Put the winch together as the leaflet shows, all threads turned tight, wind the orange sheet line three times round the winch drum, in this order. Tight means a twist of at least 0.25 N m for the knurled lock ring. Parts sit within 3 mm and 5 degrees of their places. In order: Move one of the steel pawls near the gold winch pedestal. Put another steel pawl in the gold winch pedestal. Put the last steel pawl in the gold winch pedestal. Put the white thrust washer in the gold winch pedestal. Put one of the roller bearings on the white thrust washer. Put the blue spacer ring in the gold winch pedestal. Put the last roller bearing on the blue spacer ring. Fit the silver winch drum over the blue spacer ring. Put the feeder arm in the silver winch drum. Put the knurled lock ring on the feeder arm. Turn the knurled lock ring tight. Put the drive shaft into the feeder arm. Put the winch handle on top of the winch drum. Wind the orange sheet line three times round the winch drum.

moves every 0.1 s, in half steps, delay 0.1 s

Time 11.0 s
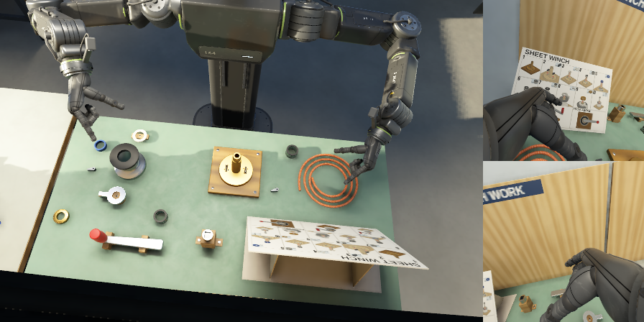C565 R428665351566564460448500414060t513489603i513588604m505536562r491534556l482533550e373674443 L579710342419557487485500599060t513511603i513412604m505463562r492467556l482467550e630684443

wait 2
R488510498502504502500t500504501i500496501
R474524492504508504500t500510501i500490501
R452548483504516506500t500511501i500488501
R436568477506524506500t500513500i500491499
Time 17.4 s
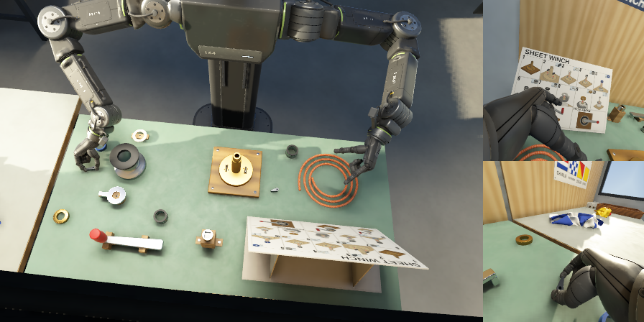C565 R384755360508585447401500486012t512521604i513557605m505536560r491535553l482534548e374686447 L579710342419558487485500599060t513511603i513412604m505463562r492467556l482467550e630684443

R541440447500484500500
R559436423500478500500t501503500e507520458
R570436409500472500500
R576434401500470500500
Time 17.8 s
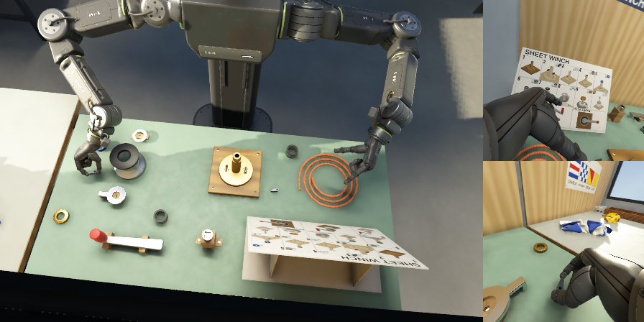C565 R392746349513585449403500475013t513521605i513556605m505536559r491535553l482534548e375689441 L579710342419558487485500599060t513511603i513412604m505463562r492467556l482467550e630684443

R580436400498468500500
R584438404498468500500
R592442410498464500500
R603448420498460500500
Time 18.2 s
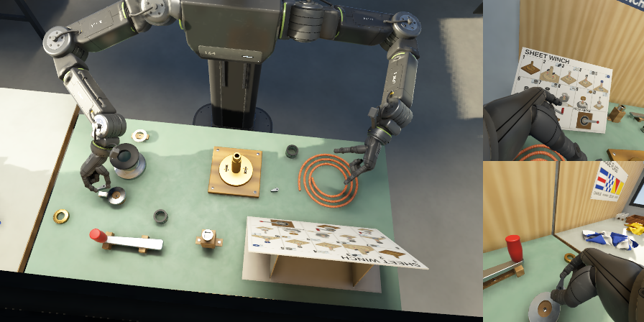C565 R406736333522585452409500458012t513521605i513556605m505536559r491535553l482534548e379695429 L579710342419558487485500599060t513511603i513412604m505463562r492467556l482467550e630684443

R615458434498456500500e535518427
R623468450498454500500e535512431
R629478466500452500500
R632486480500450498500
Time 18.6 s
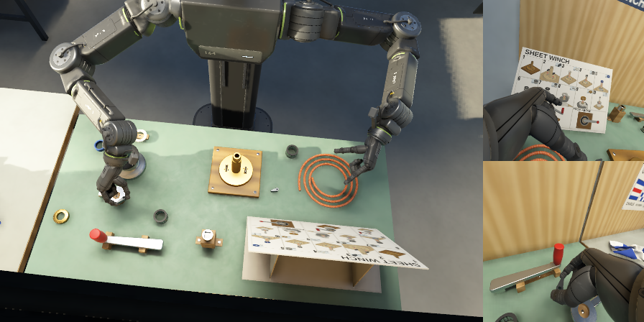C565 R426730323533585459423499437012t513521605i513556605m505536559r491535553l482534548e385697417 L579710342419558487485500599060t513511603i513412604m505463562r492467556l482467550e630684443

R634494491500450498500
R632498502498450498500
R632504514498450498500e533514461
R633508528500450500500e529512467
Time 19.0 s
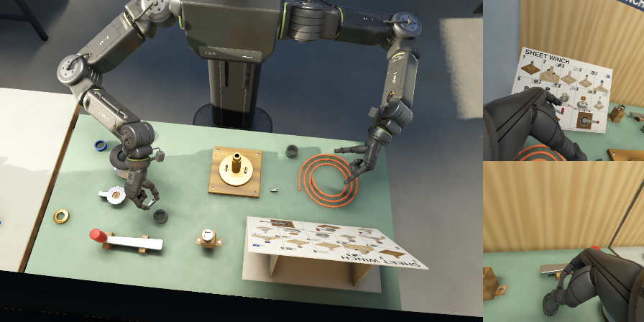C565 R449730323543585470443500418012t513521605i513556605m505536559r491535553l482534548e390700410 L579710342419557487485500599060t513511603i513412604m505463562r492467556l482467550e630684443

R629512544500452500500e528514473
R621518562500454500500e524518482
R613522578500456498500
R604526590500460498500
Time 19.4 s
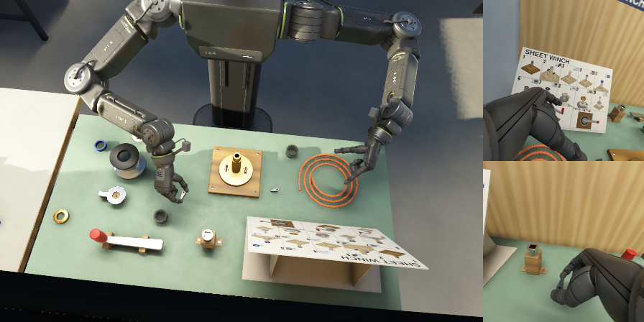C565 R470732331549585482467499406012t513521605i513556605m505536559r491535553l482534548e394703406 L579710342419557487485500599060t513511603i513412604m505463562r492467556l482467550e630684443

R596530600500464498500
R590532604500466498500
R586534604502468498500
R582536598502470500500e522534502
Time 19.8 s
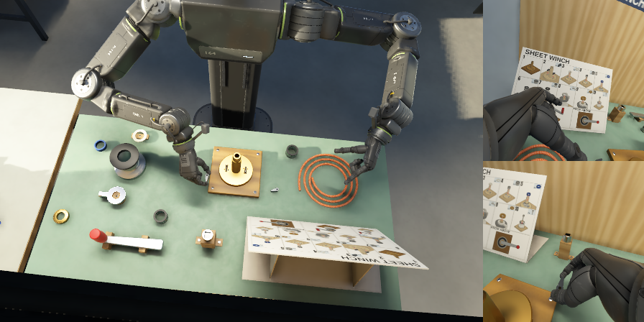C565 R485737348552585492486499401011t513522605i513556605m505536559r491535553l482534548e397709407 L579710342419557487485500599060t513511603i513412604m505463562r492467556l482467550e630684443

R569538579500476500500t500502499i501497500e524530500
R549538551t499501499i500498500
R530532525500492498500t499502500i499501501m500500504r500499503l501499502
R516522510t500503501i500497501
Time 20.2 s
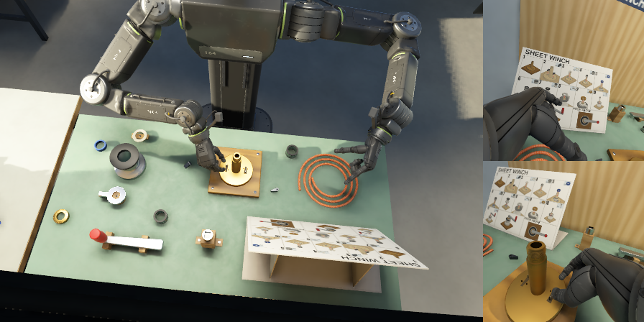C565 R495744358553585498497499400008t513524604i513553605m505536559r491534553l482533548e401714408 L579710342419557487485500599060t513511603i513412604m505463562r492467556l482467550e630684443

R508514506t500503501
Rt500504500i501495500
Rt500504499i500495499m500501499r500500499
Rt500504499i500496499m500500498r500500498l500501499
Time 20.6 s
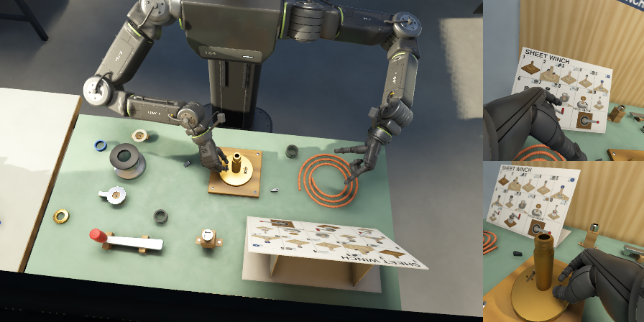C565 R497745359553585499498500400002t513529604i513549606m505536562r491534556l482533550e402715408 L579710342419557487485500599060t513511603i513412604m505463562r492467556l482467550e630684443

Rt500501499m500501500r500501500l500501500
Rt500502500i500498500m500500499r500500499l500500499
R494496496500494500500t500499500i500501500
R488488488498484502500t500493501i500508501m500499500r500499500l500499500
R480480476498472506500t500486501i499515501m500500501r500500501l500500501
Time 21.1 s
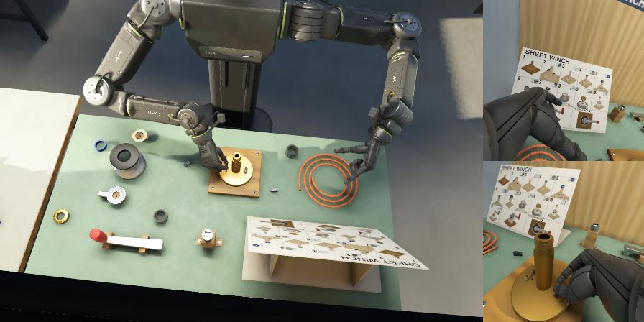C565 R496745358553585499499500400000t513530604i514547605m505537561r492534554l482533549e401714407 L579710342419557487485500599060t513511603i513412604m505463562r492467556l482467550e630684443

R471474469498462506500t500485500i499516500
R467472463498456508500
R465470463496454506500
R465470465496452508500
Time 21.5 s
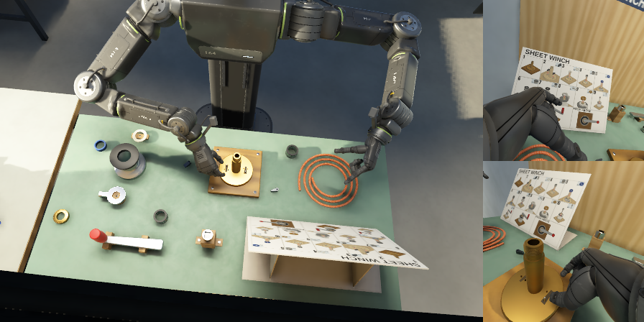C565 R492742353549587509520499402022t513515604i513563605m505537562r492534555l482533550e397704404 L579710342419557487485500599060t513511603i513412604m505463562r492467556l482467550e630684443

R465472469496452506500
R467474471494452506500
R468476475494452506500
R470478479494450506500
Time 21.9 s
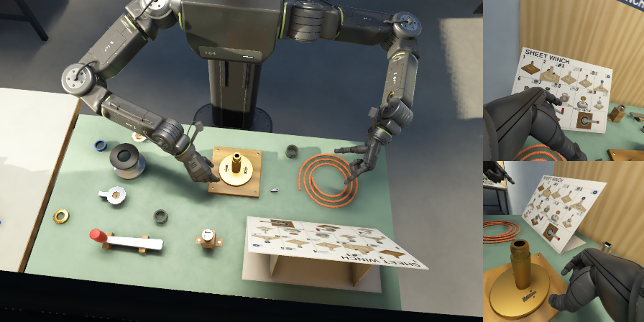C565 R486738348541589519546498411024t513514604i513564605m505537562r492534555l482533550e394695401 L579710342419557487485500599060t513511603i513412604m505463562r492467556l482467550e630684443

R470480485494450506500
R472484489494450506500
R474486492492450506500
R474490494492450506500
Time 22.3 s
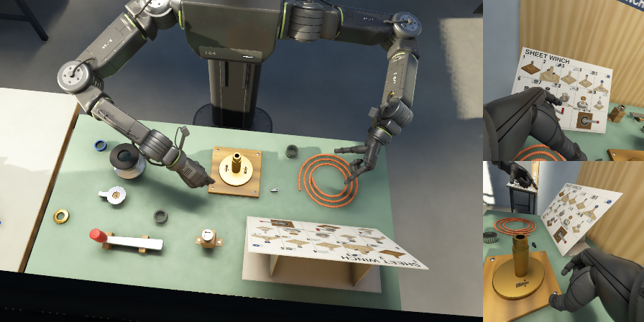C565 R481735345531591527569498427024t513514604i513564605m505537562r492534555l482533550e395692399 L579710342419557487485500599060t513511603i513412604m505463562r492467556l482467550e630684443

R474492498492450504500
R474496502492450504500
R476498506492452504500
R476502512492452504500e514496486
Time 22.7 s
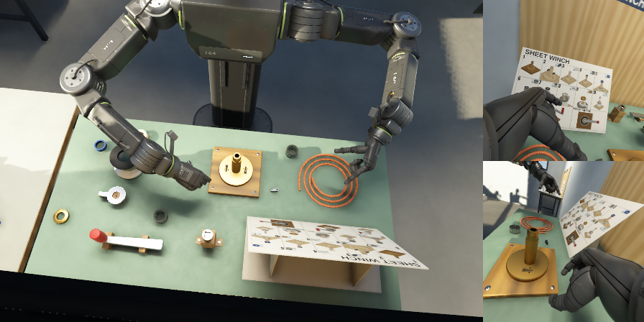C565 R477734345520593530586497450024t513514604i513564605m505537562r492534555l482533550e398692397 L579710342419557487485500599060t513511603i513412604m505463562r492467556l482467550e630684443

R476506514492452504500
R478508518492450504500
R478512522492450504500
R478516526492450502500e510498490
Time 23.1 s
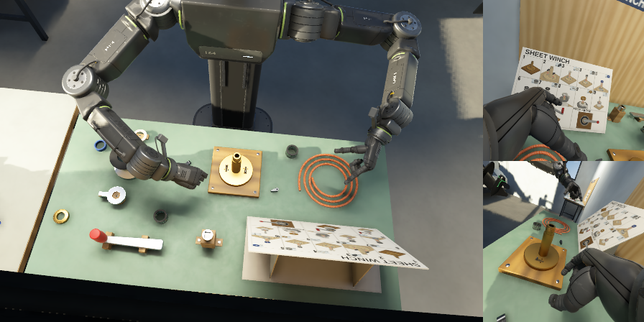C565 R473735347510595530597498475024t513514604i513564605m505537562r492534555l482533550e400692395 L579710342419557487485500599060t513511603i513412604m505463562r492467556l482467550e630684443

R479520528490450502500e506486490
R481524532490452502500e502476490
R481526536492452500500e502470488
R481530540492452500500e502468488
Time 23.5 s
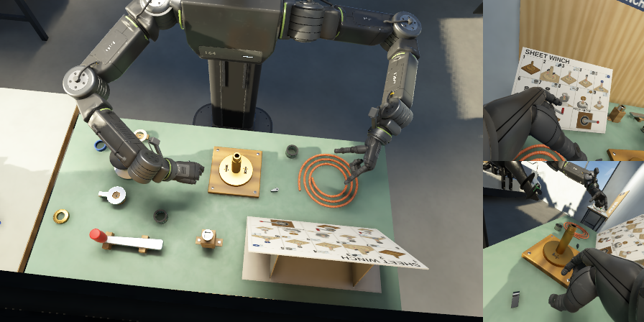C565 R469739352501597526600498503024t513514604i513564605m505537562r492534555l482533550e400689394 L579710342419557487485500599060t513511603i513412604m505463562r492467556l482467550e630684443

R481534544492452500500e502472490
R483538546492450500500e502480494
R483542552492450500500e502488496
R485538548492456498500e502492496
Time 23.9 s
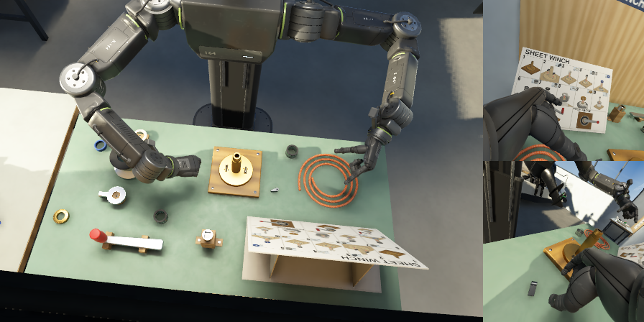C565 R466745358494598521595499531024t513514604i513564605m505537562r492534555l482533550e400686393 L579710342419557487485500599060t513511603i513412604m505463562r492467556l482467550e630684443

R487534542494464498500e500494498
R491524532496474498500e502492496
R494516522496482500500e502490496
R496510514498490500500e504494496
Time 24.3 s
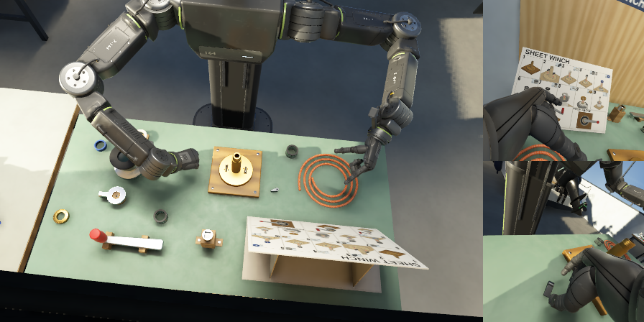C565 R465751365492598516587499549024t513514604i513564605m505537562r492534555l482533550e400684393 L579710342419557487485500599060t513511603i513412604m505463562r492467556l482467550e630684443

Re502498498
R498500504500498500500
hold
hold
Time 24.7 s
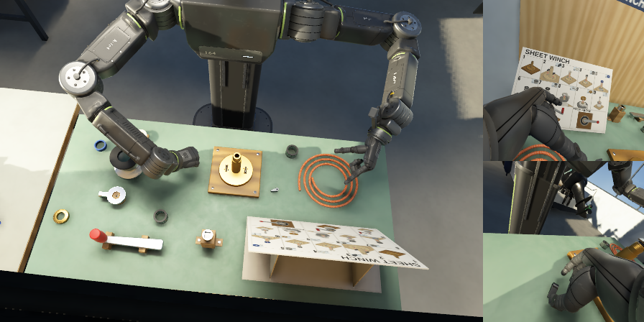C565 R464751366491599515585500552024t513514604i513564605m505537562r492534555l482533550e400684393 L579710342419557487485500599060t513511603i513412604m505463562r492467556l482467550e630684443

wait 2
Rt500497501i500504501
R498500502t500490501i500512501
Rt500482501i500519500
Rt500479499i500520498
Rt500485498
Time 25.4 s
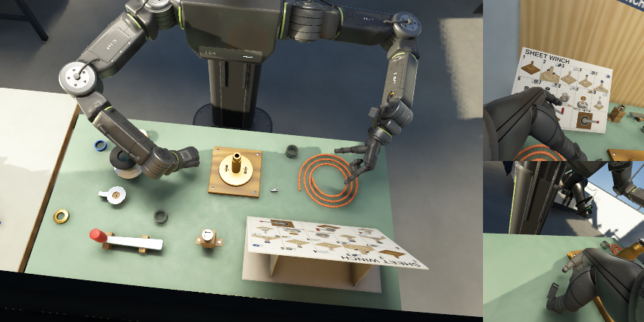C565 R464751366491598515585500552045t513501606i512580606m505537562r492534555l482533550e400684393 L579710342419557487485500599060t513511603i513412604m505463562r492467556l482467550e630684443

Rt500492498
hold
hold
Rt500502501i500497501
Rt500507501i500492499
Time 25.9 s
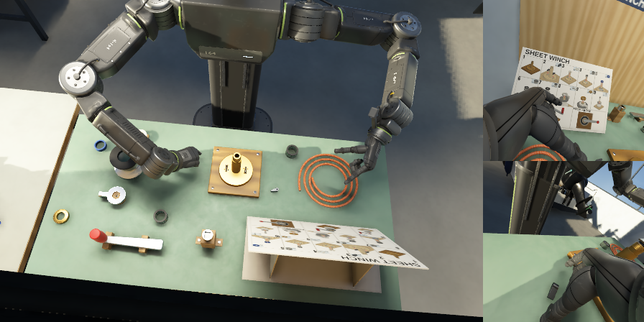C565 R464751366491598515585500552059t513490603i512587604m505537562r492534555l482533550e400684393 L579710342419557487485500599060t513511603i513412604m505463562r492467556l482467550e630684443

Rt500510498i500488493
Rt500512494i500488489
Ri500490488
Ri501491492
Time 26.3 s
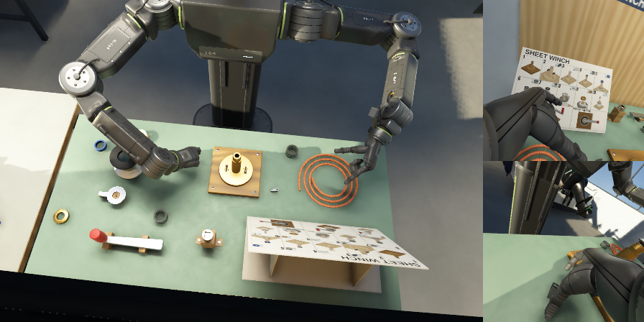C565 R464751366491598515585500552034t516508603i513571595m505537562r492534555l482533550e400684393 L579710342419557487485500599060t513511603i513412604m505463562r492467556l482467550e630684443

Ri500497496
Rt499495490i501498499
Rt499500488i500498500
Rt500507491i500498500
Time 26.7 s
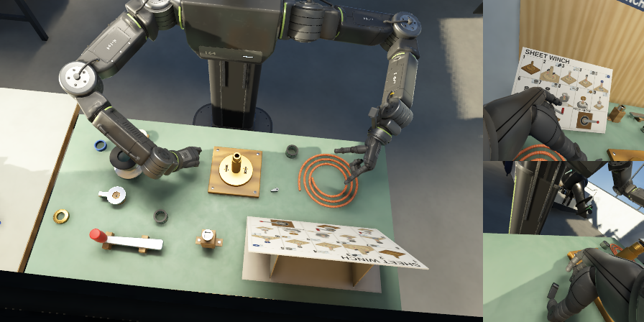C565 R464751366491598515585500552033t513506596i513566591m505537562r492534555l482533550e400684393 L579710342419557487485500599060t513511603i513412604m505463562r492467556l482467550e630684443

Rt500501500i500497500
Rt500503501i501495499m500500498r500500498l501500499
Rt500502498i500501500m500500501r500500501l501500500
Rt500501496i500502500m500500501r500500501
Rt500500497r500500501l500500501
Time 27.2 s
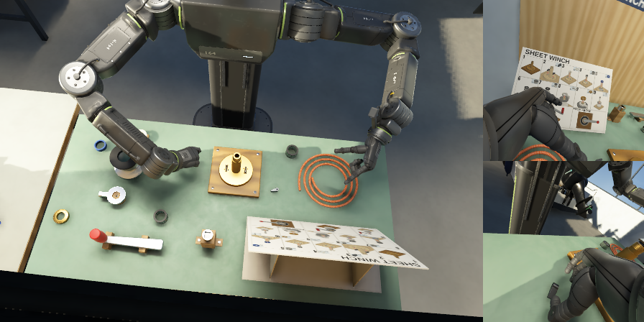C565 R464751366491598515585500552026t513511593i514563591m505537562r492534555l482533549e400684393 L579710342419557487485500599060t513511603i513412604m505463562r492467556l482467550e630684443

Rt500502498
Rt500504499i500497500m500500499r500500499
Rt500503499i500500501m500499500r500500499
Rt500502500i500498500m500500499
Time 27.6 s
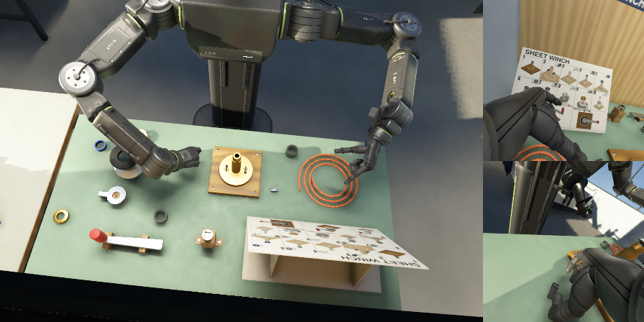C565 R464751366491598515585500552023t513514590i514563592m505536562r492534555l482533550e400684393 L579710342419557487485500599060t513511603i513412604m505463562r492467556l482467550e630684443

Rt500500501i500501500m500500501r500500501
Ri500501500
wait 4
Rm500500499
hold
hold
R498500502
R498510502500496500500
R498522500500494500500
R498532500500490500500
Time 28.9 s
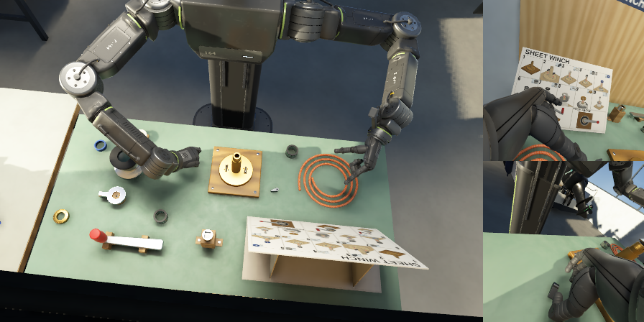C565 R464753366491598515585500553024t513514591i513565592m505537562r492534556l482533550e400685392 L579710342419557487485500599060t513511603i513412604m505463562r492467556l482467550e630684443

R498538500500490500500
R498536500500490500500
R498532500500492500500
R498526500
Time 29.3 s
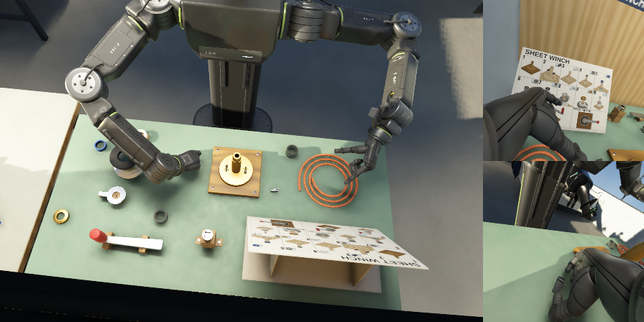C565 R464759365490598515581500558024t513514591i513565592m505537562r492534556l482533550e403688391 L579710342419557487485500599060t513511603i513412604m505463562r492467556l482467550e630684443

R498520502
hold
R498506502
hold
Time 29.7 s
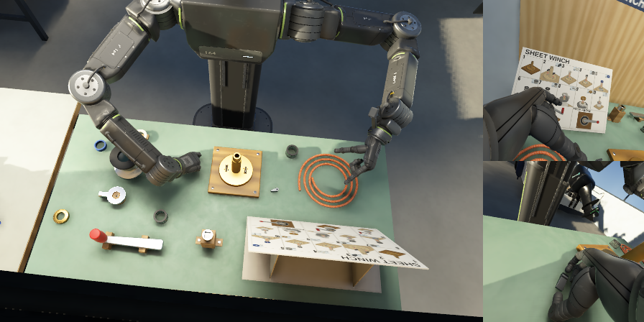C565 R464761365490598514581500559024t514514590i514565591m505537562r492534556l482533550e404689391 L579710342419557487485500599060t513511603i513412604m505463562r492467556l482467550e630684443

hold
Rt500502500i500497500
Rt501508500i501492500
Rt501511500i501488500
Ri501489501
Rt500507501
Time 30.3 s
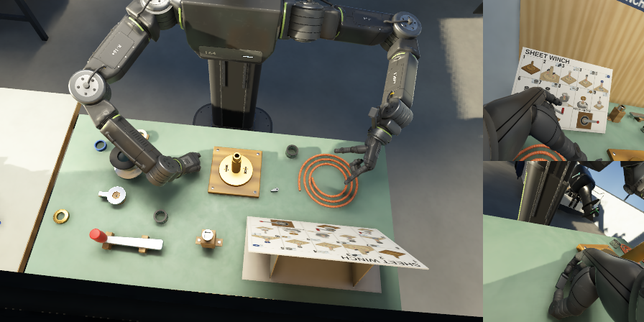C565 R464761365490598514581500559014t515520590i514556591m505537562r492534556l482533550e404689391 L579710342419557487485500599060t513511603i513412604m505463562r492467556l482467550e630684443

Rt499496500i500500499r500500499
Rt499499499i501498498m500500498r500500497l500500498
Rt499499499m500500497
Rt500502500i501495499l501500498
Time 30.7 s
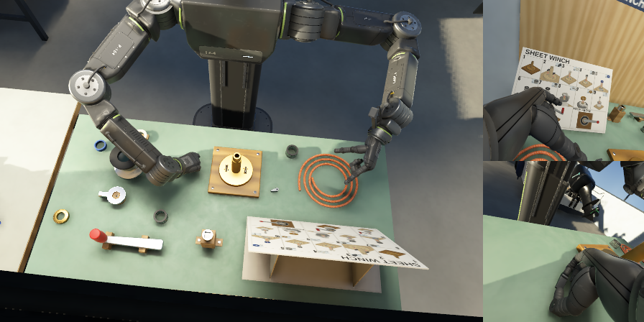C565 R464761365490598514581500559014t514519589i515555591m505537561r492534554l482533549e404689391 L579710342419557487485500599060t513511603i513412604m505463562r492467556l482467550e630684443

Rm500500497r500500498l501500498
Rr500500498
Rt500502500m500500497r500500498l500500498
Rr500500498l500500498
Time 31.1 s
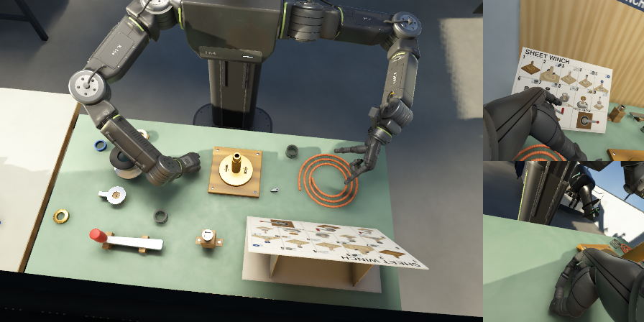C565 R464761365490598514581500559012t515521590i515555591m505537557r492533551l482533546e404689391 L579710342419557487485500599060t513511603i513412604m505463562r492467556l482467550e630684443

hold
Rm500501498r500501498l500501498
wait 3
R498502504r500501499l500501499
R498496504e500492498
R498490504498500498500
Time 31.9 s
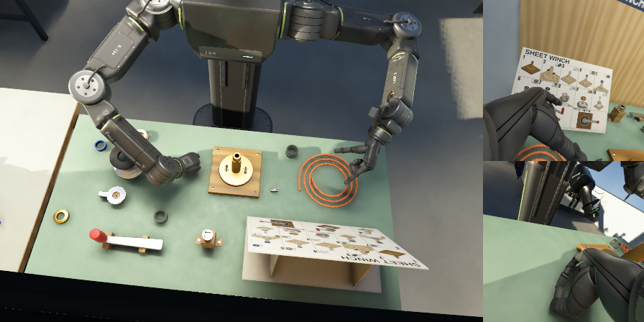C565 R464761365490598514581500559013t515521590i515555591m505538554r492535549l482535544e404689391 L579710342419557487485500599060t513511603i513412604m505463562r492467556l482467550e630684443

R498486504490504496500
R498486504482508492500
R496488504472514491500i500497499
R496492506466516487500t500500499i500498500m500500501r500500501l500499501
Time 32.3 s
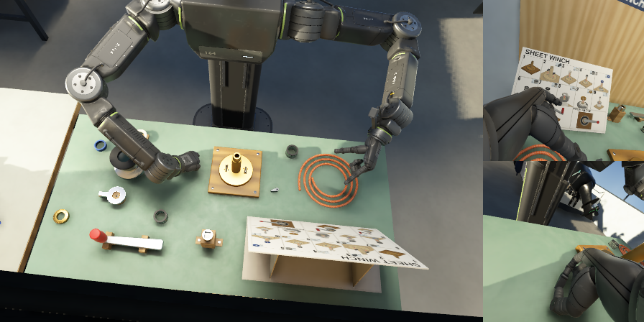C565 R464759365492599508582502557012t515521591i515554591m505538554r492535548l482535543e400687393 L579710342419557488485500599060t513511603i513412604m505463562r492467556l482467550e630684443

R496494506462518485500l500499502
R496494506460518485500m500499502r500500502
R496494504460518485500
R496494504460518485500
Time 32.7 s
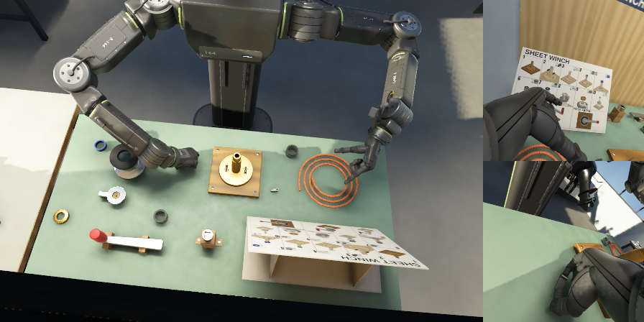C565 R464758365499599487588507547013t515520591i515554592m505537556r492535550l482534545e391686402 L579710342419557488485500599060t513511603i513412604m505463562r492467556l482467550e630684443

R496496504460518485500e461496551
R496496506460518485500
R496496506460518485500
R498496506460518485500
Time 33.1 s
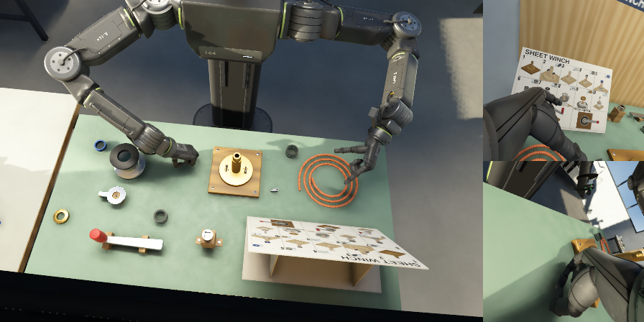C565 R463758365505593465593509536013t515520591i515554592m505537556r492535550l482534545e385685410 L579710342419557488485500599060t513511603i513412604m505463562r492467556l482467550e630684443

R498498506460518485500
R500498506460518483500
R500498506460518483500
R500496506460518483500t500503499i500496499
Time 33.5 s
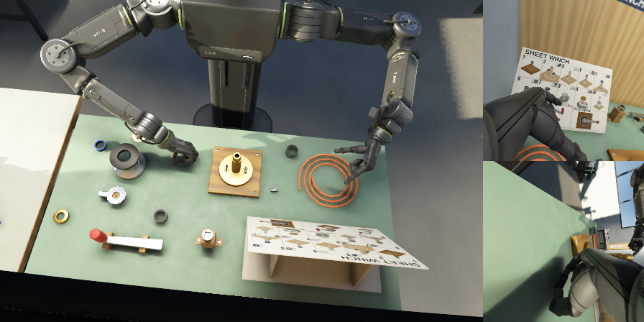C565 R463757364507583444597508524013t515520591i515554592m505537556r492535550l482534545e381689419 L579710342419557488485500599060t513511603i513412604m505463562r492467556l482467550e630684443

R498496506460518485500t500504499
R498498504460518485500i501496499r500500499
R498502504462516487500t500504498i501495498m500501499l501500499
R496508502466516489500m500501498
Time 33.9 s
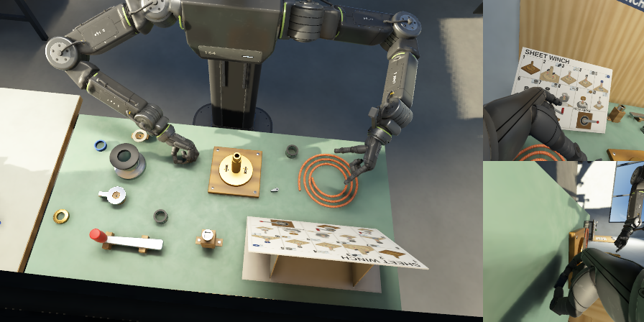C565 R464756364508568427599503513012t515521591i515554592m505537556r492535550l482534545e380698431 L579710342419557488485500599060t513511603i513412604m505463562r492467556l482467550e630684443

R496514502r499500499
R496518502486506496500l500501499
R496516500t499502498i500496499
Rt499501498i500497499m500500501
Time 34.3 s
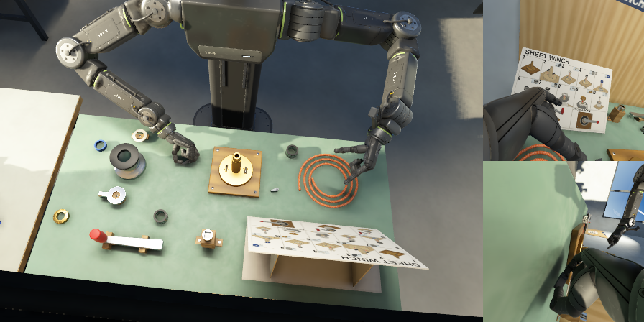C565 R463758364506558419600500507012t515521591i515554592m505538555r491535549l482534544e381705438 L579710342419557487485500599060t513511603i513412604m505463562r492467556l482467550e630684443

Rt500501498r500500501l500499501
Rm500499502
Rt502502499i501495499
hold
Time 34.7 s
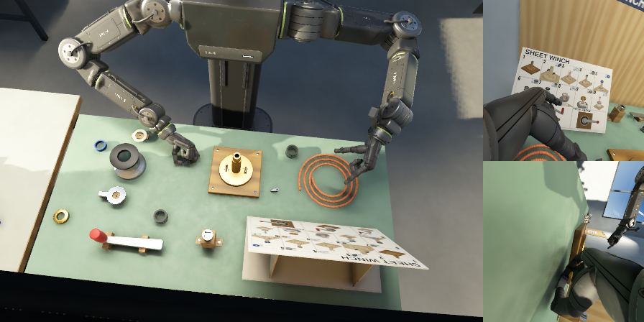C565 R463759364506557418600500507012t514521590i514555592m505537556r491535550l482534545e381706438 L579710342419557487485500599060t513511603i513412604m505463562r492467556l482467550e630684443

Rt500501499i500497499
Rt499500500i500500499m500501499
Rt499499500i500501500
Rt500498500i500502500
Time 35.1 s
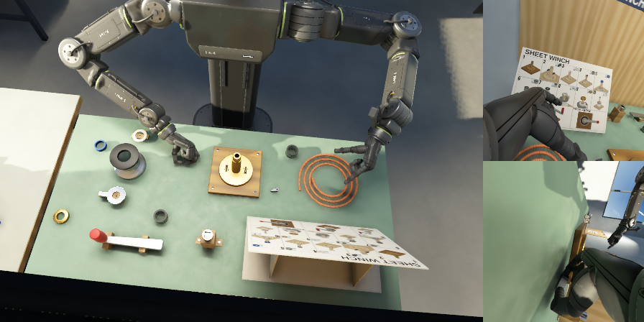C565 R463759364506557418600500507012t514521591i514556592m505537556r491535550l482534545e381706438 L579710342419557487485500599060t513511603i513412604m505463562r492467556l482467550e630684443

Rt500497500i500502500
R500498502t500496500i500503500
Rt499492500i499509499m500499503r500500502l500500501
Rt500495500m500499504r500499504
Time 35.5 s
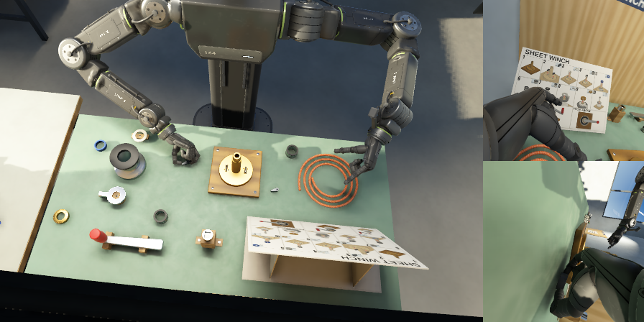C565 R463759364506557418600500507018t513517591i514558592m505538556r491535550l482534545e381706438 L579710342419557487485500599060t513511603i513412604m505463562r492467556l482467550e630684443

Ri499505500m500500505l500500501
Rm500500504r500499503l500500501
Rr500500502l500500501
hold
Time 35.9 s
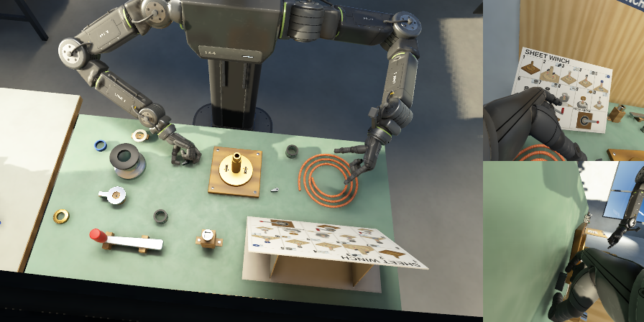C565 R463759364506557418600500507025t513513591i513565592m505537562r491534554l481534547e381706438 L579710342419557487485500599060t513511603i513412604m505463562r492467556l482467550e630684443

Rl501500501
Rr500500501l501500501
hold
Rl500500501
R500494502l500500501
R500484502l500500501
R498470502l500500501
R498454502
